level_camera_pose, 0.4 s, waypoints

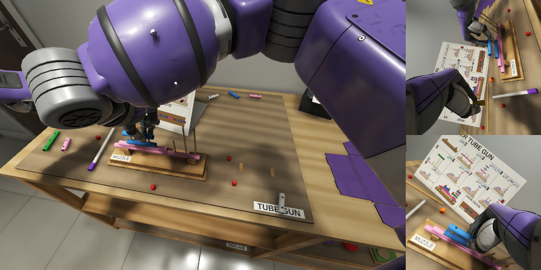R -146 300 264, -1 100 1, 21 0 98, 8, tips 15 35 124, 24 57 126, 7 59 125, -10 43 56. L -353 252 298, -25 87 44, -87 0 -50, 2, tips 15 -34 125, 16 -57 126, 7 -44 68, -10 -42 60. Base. Head -15 49. Camera 429, 0 75 66, 100 0 0
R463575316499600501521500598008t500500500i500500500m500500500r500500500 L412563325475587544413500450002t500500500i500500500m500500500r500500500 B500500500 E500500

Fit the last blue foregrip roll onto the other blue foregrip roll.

R464577316499600501521500598000t502514496i499493497m500495498 L412563325475587544413500450000t501494498i501505499r500500499
